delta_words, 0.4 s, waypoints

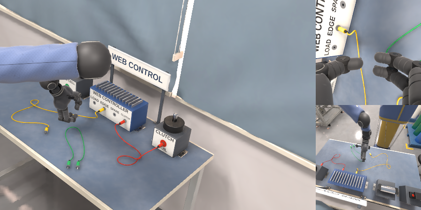R -250 1025 1509, 36 83 43, -28 53 -80, 19, tips 0 -22 159, 15 20 160, -15 20 160. Camera 1925, 7 52 85, 99 -13 0

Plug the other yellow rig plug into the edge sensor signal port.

R left 35 down 5 near 20 tipnear 15 ccw 34 tipright 15 close 1t500500500i500500500m500501500
